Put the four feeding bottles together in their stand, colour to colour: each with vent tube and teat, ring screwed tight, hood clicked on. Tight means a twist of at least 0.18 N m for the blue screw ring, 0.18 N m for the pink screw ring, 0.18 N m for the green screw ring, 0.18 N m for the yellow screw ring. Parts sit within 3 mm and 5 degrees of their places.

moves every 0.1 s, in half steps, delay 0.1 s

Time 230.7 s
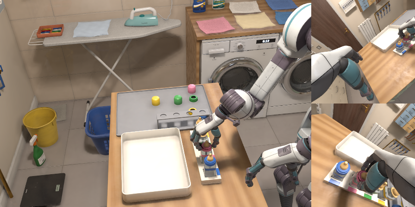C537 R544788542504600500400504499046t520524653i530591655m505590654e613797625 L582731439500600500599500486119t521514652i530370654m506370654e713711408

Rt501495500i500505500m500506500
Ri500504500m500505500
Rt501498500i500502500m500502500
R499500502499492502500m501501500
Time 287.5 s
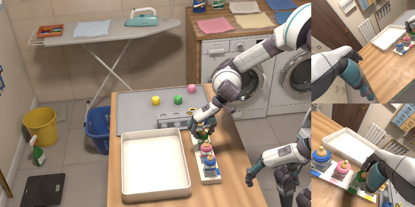C537 R543789563501600499400501499041t514527652i531589654m506589654e592771672 L582731439500600500599500486119t521514652i530370654m506370654e713711408

R500504500t514517497
Rt508511499i499494499m500497500
Rt500502500i500499500m500499500
Rt499499500i500501500m500501500
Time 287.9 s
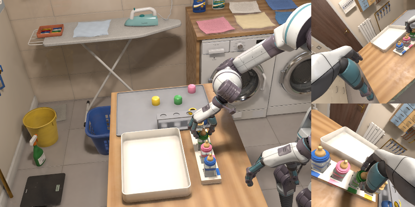C537 R543789563501600500400501498042t515527652i531589654m506589654e592770671 L582730439500600500599500486119t521514652i530370654m506370654e713711408

hold
Rt501499500i500501500m500501500
Rt501499500i500501500m500502500
Rt501496500i500504500m500505500
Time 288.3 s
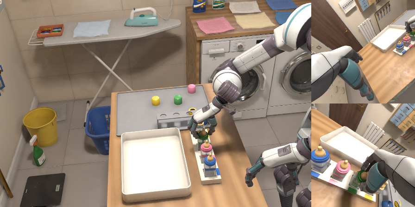C537 R543789563501600500400501499046t513525652i531591655m506591654e592771671 L582730439500600500599500486119t521514652i530370654m506370654e713711408

Rt504494500i499505500m500506500
Rt506495500m500504500
Rt506498501m500501500
R500494500t504499501i499502500m500501500
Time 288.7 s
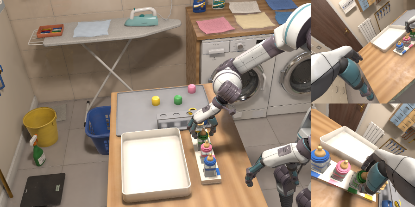C537 R543789563501600500400501499056t519519653i530595655m506596654e592771671 L582730439500600500599500486119t521514652i530370654m506370654e713711408

R500480500t502498500i500503500m500502500
R500462500
R500446500t501499500
R500442500
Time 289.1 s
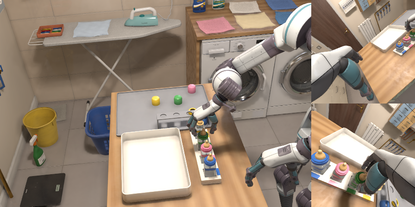C537 R543784563501600500400501500060t521518653i530598655m506598654e590770670 L582730439500600500599500486119t521514652i530370654m506370654e713711408

R500454500
R500468500
hold
hold
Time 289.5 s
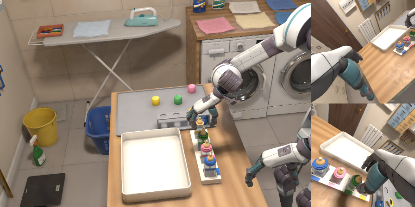C537 R543775563501600500400501500060t521518653i530598655m506598654e586768667 L582731439500600500599500486119t521514652i530370654m506370654e713711408

hold
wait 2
Re516524480
Re533548465
R500500500e549566450
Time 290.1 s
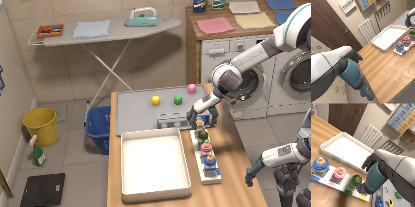C537 R543775563501600500400501499060t521518653i530598655m506598654e589772664 L582730439500600500599500486119t521514652i530370654m506370654e713711408

Re549562450
Re541548454
Re538544457
hold
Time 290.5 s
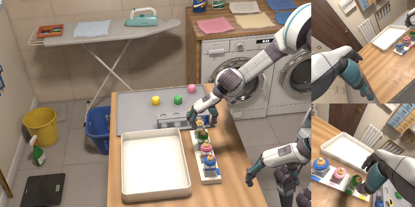C537 R543775563502600500400502499060t521518653i530598655m506598654e598783654 L582731439500600500599500486119t521514652i530370654m506370654e713711408

hold
hold
hold
R500506523500498500500
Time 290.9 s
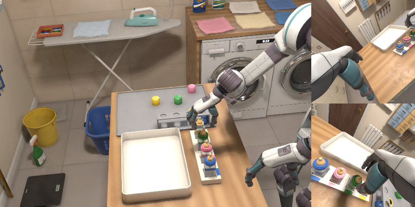C537 R543775563501600500400501499060t521518653i530598655m506598654e599784654 L582731439500600500599500486119t521514652i530370654m506370654e713711408

R498510549500494500500
R497514576500488500500
R494516594500486500500
R493518602500486500500
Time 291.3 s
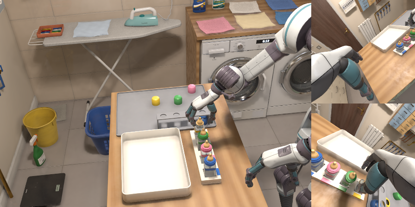C537 R542777577501600500400501492060t521518653i530598655m506598654e606782670 L582731439499600500599501486119t521514652i530370654m506370654e713711408

R494518605500486500500
R495518603500484500500
R495518603500484500500
R495520603500486500500
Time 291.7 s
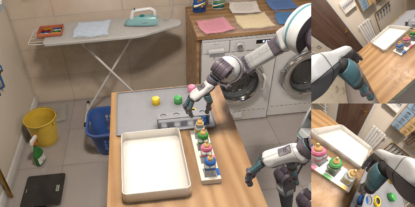C537 R541781599501600501402501481060t521518653i530598655m506598654e619774695 L582731439499600500599501486119t521514652i530370654m506370654e713711408

R494520605500486500500
R494518605498486499500
R493520602498486499500
R494528599500486500500
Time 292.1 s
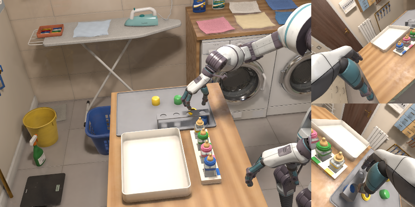C537 R540785621501600500405501470060t521518653i530598655m506598654e634762714 L582730439499600500599501486119t521514652i530370654m506370654e713711408

R495542590500486500500
R495562573500490500500
R496580556502494501500
R496578537502496501500
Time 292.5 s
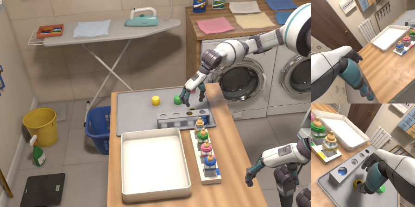C537 R539798637502600500407501463060t521518653i530598655m506598654e648757721 L582731439499600500599501486119t521514652i530370654m506370654e713711408

R498562521
R499534508500498500500
hold
hold
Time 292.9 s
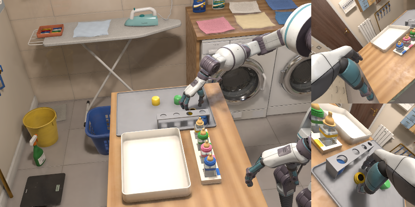C537 R538806640502600500408502461060t521518653i530598655m506598654e651758721 L582730439500600500599500486119t521514652i530370654m506370654e713711408

hold
R499512497
R497524497502502501500
R497530497
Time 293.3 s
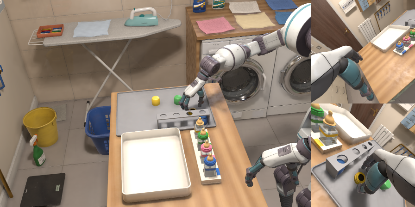C537 R538808639501600501408502461060t521518653i530598655m506598654e651760720 L582731439500600500599500486119t521514652i530370654m506370654e713711408

R499526497
R501518498
R500510500
hold
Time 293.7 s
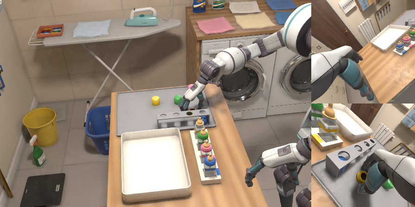C537 R538812639501600501408502462060t521518653i530598655m506598654e652761719 L582731439500600500599500486119t521514652i530370654m506370654e713711408

hold
Rt500502500i500498500m500499500
Rt500506500i500495500m500495500
Rt500509500i500491500m500492500
Rt500511500i500490500m500490500
Rt500506500
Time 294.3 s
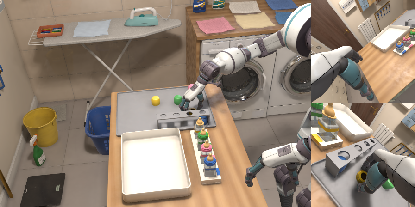C537 R538812639501600501408502462047t521524653i530592655m506592654e652761719 L582731439500600500599500486119t521514652i530370654m506370654e713711408

Rt500503499i499498499m500501500
Rt501510498i499495499m500500499
Rt501517497i499491498m500497499
R500496500m500496499
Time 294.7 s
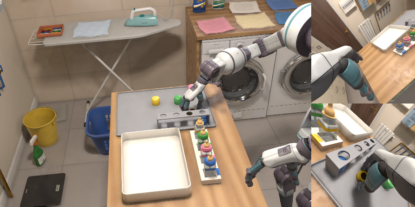C537 R538812639501600501408502462043t521527653i530590654m506591654e652761719 L582731439500600500599500486119t521514652i530370654m506370654e713711408

R500482500t501516497i500488498m500493499
R500466500t501516497i500487498m500492499
R501458498
R501462498
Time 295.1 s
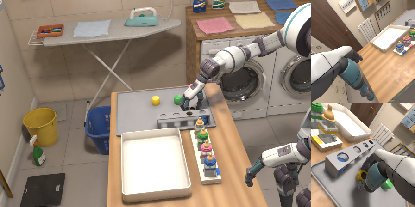C537 R538808639501600501408501462042t521527653i530589655m505590655e651759720 L582731439500600500599500486119t521514652i530370654m506370654e713711408

R500478500
R500492500
hold
hold
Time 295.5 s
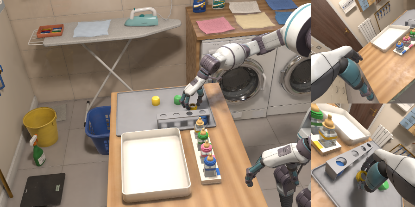C537 R538804639501600501408502462042t521527653i530589655m505589655e650758721 L582731439500600500599500486119t521514652i530370654m506370654e713711408

R501478492500494500500
R502454479500486500500
R502430467500478500500
R504422456500472500500
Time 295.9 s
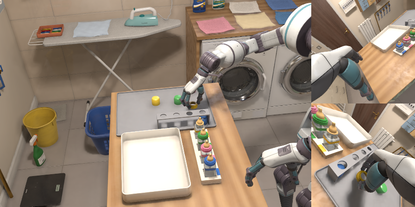C537 R538797636501600501410501456042t521527653i530589655m505589655e647756722 L582730439500600500599500486119t521514652i530370654m506370654e713711408

R503430448500466500500
R504446444501462498500
R505460442501462498500
R504468444498464499500
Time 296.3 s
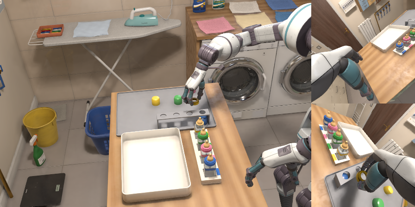C537 R539784625500600503424502435041t521527653i530589655m505589655e635745725 L582731439500600500599500486119t521514652i530370654m506370654e713711408

R504472444498464499500e446480490
R504472444498462499500e444486483
R503470443498462499500e442492478
R503472441498462499500e442502471
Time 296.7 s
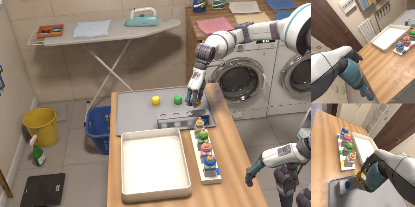C537 R540777612499600503447502415041t521527653i530589655m505589655e620739723 L582730439500600500599500486119t521514652i530370654m506370654e713711408

R505472442498462499500e443514463
R505470442498464499500
R504472444500464500500
R504478444500464500500
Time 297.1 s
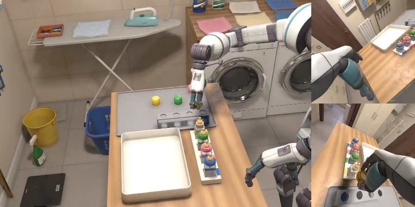C537 R541771600499600503472502404041t521527653i530589655m505589655e608743715 L582731439500600500599500486119t521514652i530370654m506370654e713711408

R504492444500464500500
R502512445500464500500
R502534449500468500500
R501550458500474500500
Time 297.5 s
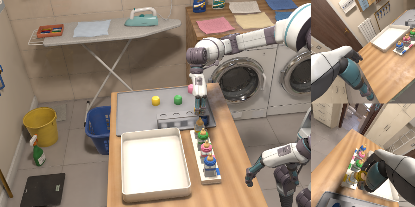C537 R542773589498600502497502400041t521527653i530589655m505589655e599749703 L582731439500600500599500486119t521514652i530370654m506370654e713711408

R503556475500484500500
R502552490500492500500
R501532498
hold
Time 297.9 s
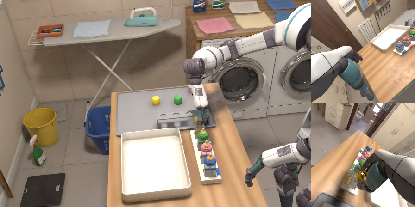C537 R542783585498600502505503400041t521527653i530589655m505589655e599754699 L582731439500600500599500486119t521514652i530370654m506370654e713711408

hold
hold
hold
hold
R500510500498500499500
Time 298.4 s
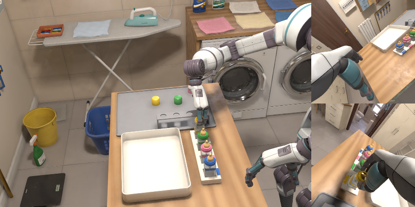C537 R542783585498600502505502400041t521527653i530589655m505589655e599754700 L582731439500600500599500486119t521514652i530370654m506370654e713711408

R499520502
R500524500498500499500
R500520500
R500514500
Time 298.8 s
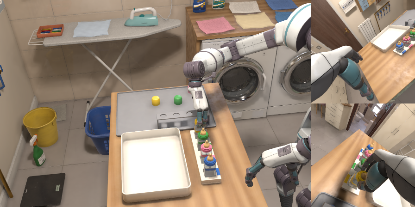C537 R542787585498600501505501400041t521527653i530589655m505589655e601756700 L582731439500600500599500486119t521514652i530370654m506370654e713711408

hold
hold
hold
R500504500501540498500e525508512
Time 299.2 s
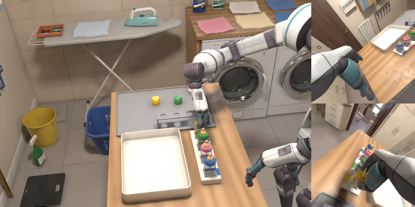C537 R542787585498600501505501400041t521527653i530589655m505589655e601756700 L582731439500600500599500486119t521514652i530370654m506370654e713711408

R499504497501580498500
R501504498500596500500e548530510
R501506498499596502500
R499504497501596503500e537564465
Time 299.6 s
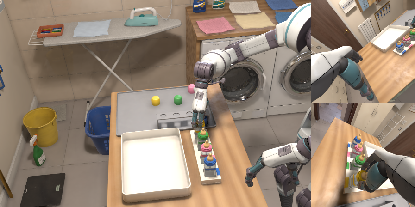C537 R542787585500600502446502416041t521527653i530589655m505589655e609761701 L582731439500600500599500486119t521514652i530370654m506370654e713711408

R497504497502598501500
R496506499502600501500t501517496m501494497
R498506499504600501500
R498506499504600501500
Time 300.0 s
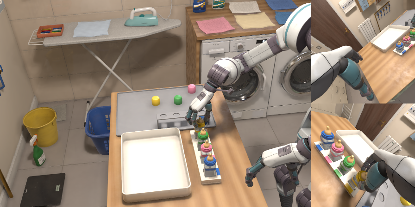C537 R542787584502600501407502463041t521527653i530588655m505589654e613773691 L582731439500600500599500486119t521514652i530370654m506370654e713711408

R498506499504596501500
R501504498504564501500
R503504499504526500500
hold
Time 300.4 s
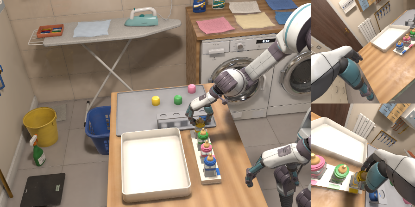C537 R541787584502600501402502517041t520527653i530588655m506589654e613786670 L582731439500600500599500486119t521514652i530370654m506370654e713711408

hold
Rt502514498i499491498m501495499
Rt501505499i500497499m500498499
Rt499500500i500501500m500501500
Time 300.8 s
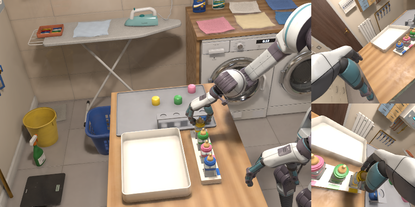C537 R541787584502600502402502517042t520527653i530589655m506590654e612786669 L582731439500600500599500486119t521514652i530370654m506370654e713711408

Rt500499500
Rm500501500
Rt500499500i500501500
R500502500t500497500i500502500m500503500
Rt500495500i500504500m500505500
Rt500496500i500504500m500504500
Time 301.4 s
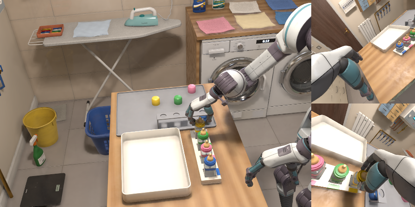C537 R542788584503600502402502517048t520524653i531592655m506593654e613786669 L582731439500600500599500486119t521514652i530370654m506370654e713711408

Rm500501500
R500500500500496500500t501499500i499501500
R500492500497458501500t501498500i499502500m500501501
R499484502497414501500
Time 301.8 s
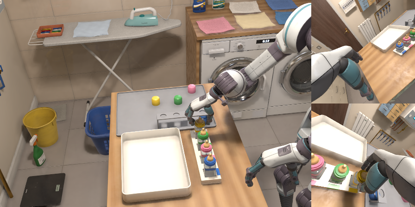C537 R542788584503600502401502516054t520521653i531595655m506595654e613786670 L582730439500600500599500486119t521514652i530370654m506370654e713711408

R500482504497390501500
R500486504496386500500m500501500
R500492504494390498500
R499496502495396496500
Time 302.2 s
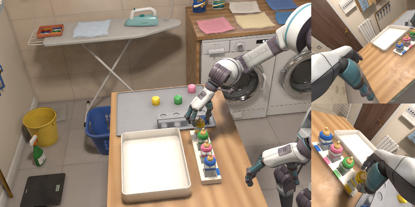C537 R542785584500600503420502440057t521519653i530597655m506597655e610767696 L582730439499600500599501486119t521514652i530370654m506370654e713711408

R499498502494402498500e463418552
R499498502494404498500e452420535
R499498504497404497500
R496496505497404497500
